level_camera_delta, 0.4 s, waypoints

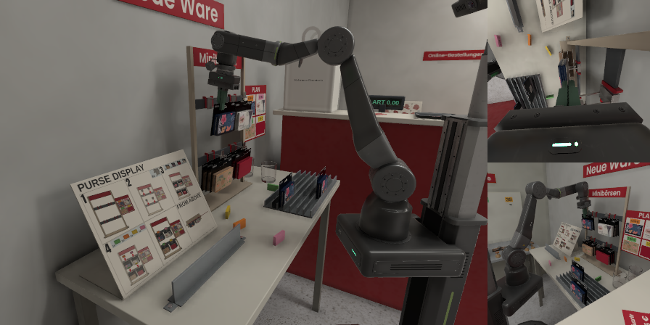R -87 102 1082, -15 98 9, -86 -17 47, 1. Base. Camera 524, 0 29 96, 100 -1 0

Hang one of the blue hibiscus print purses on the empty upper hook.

R485508508500500500499 B500500500
